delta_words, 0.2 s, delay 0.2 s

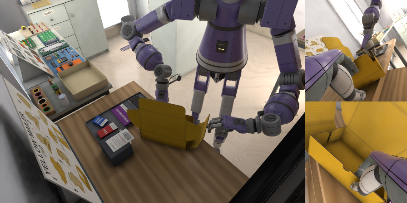R -2 832 725, 0 100 1, -18 1 -98, 0, tips 15 39 124, 20 52 125, 5 51 124, -13 47 121. L 226 789 575, -53 84 15, 81 55 -22, 48, tips 15 -16 125, 21 -78 125, 4 -78 125, -13 -79 122. Base. Camera 883, -6 71 70, 100 8 0

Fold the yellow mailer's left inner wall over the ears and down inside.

R down 6 away 2 tipaway 0t500524490i499479489m499498499r500499500 L left 63 up 9 away 23 tipaway 0t500500500i500500500r500500500 B500500500
